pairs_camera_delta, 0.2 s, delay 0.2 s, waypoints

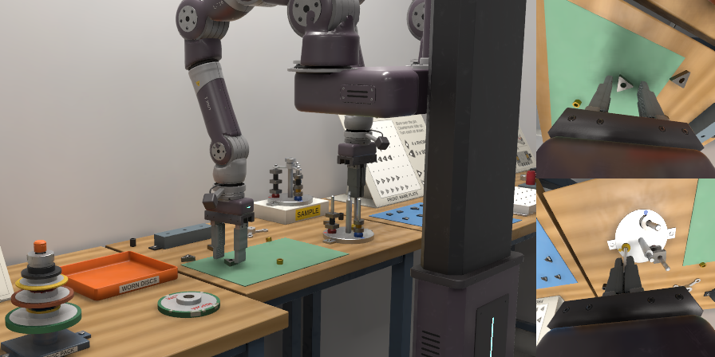R 216 34 1768, -1 98 17, -71 12 -70, 7. L -82 160 1519, -1 99 17, -83 -10 54, 45. Base. Camera 446, 0 -98 -17

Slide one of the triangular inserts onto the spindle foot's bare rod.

R: position x=+0 y=+7 z=+0 rotation rx=+0.1 ry=-0.5 rz=+0.1 grip=-7 | L: position x=+0 y=+6 z=+0 rotation rx=+0.5 ry=-0.3 rz=-0.1 | base forward=+0 left=+0 turn_left=+0.0
